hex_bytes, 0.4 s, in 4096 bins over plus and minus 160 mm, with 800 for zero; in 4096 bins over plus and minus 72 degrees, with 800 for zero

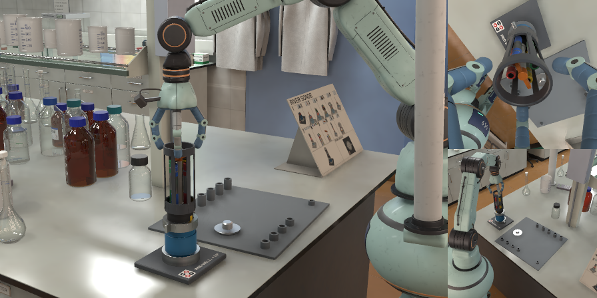R -101 349 1263, 1 100 1, -5 -1 100, 80, tips 0 -48 146, 41 24 147, -41 24 146. Base. Camera 1446, 0 27 96, 100 -1 0

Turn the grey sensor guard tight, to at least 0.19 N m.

8008008008088032F4700800800800800800800800800800800800800
